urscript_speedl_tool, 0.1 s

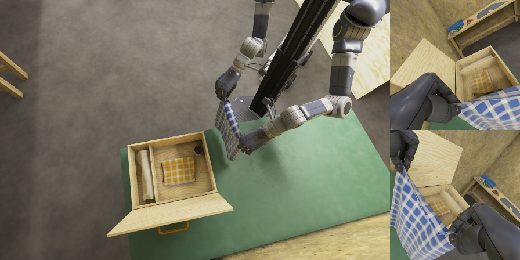R 139 840 514, -4 99 -17, -75 -14 -65, 0, tips 15 43 123, 21 56 125, 5 54 125, -12 50 121, -28 52 110. L 195 841 293, -17 98 3, 89 14 44, 0, tips 12 -40 125, 17 -51 126, 4 -49 126, -13 -47 122, -28 -49 109. Base. Camera 2060, 0 92 39, 100 0 0

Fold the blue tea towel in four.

speedl(in_tool([0.015, -0.039, 0.024, -0.04, 0.06, 0.00]), a=5) # right
rq_move(255) # right
set_thumb([0.000, 0.000, 0.000]) # right
set_index([0.000, 0.000, 0.000]) # right
set_middle([0.000, 0.000, 0.000]) # right
set_ring([0.000, 0.000, 0.000]) # right
set_little([0.000, 0.000, 0.000]) # right
speedl(in_tool([-0.024, 0.047, 0.033, 0.00, 0.00, 0.00]), a=5) # left
rq_move(255) # left
set_thumb([0.000, 0.000, 0.000]) # left
set_index([0.000, 0.000, 0.000]) # left
set_middle([0.000, 0.000, 0.000]) # left
set_ring([0.000, 0.000, 0.000]) # left
set_little([0.000, 0.000, 0.000]) # left
set_base([0.000, 0.000, 0.00])
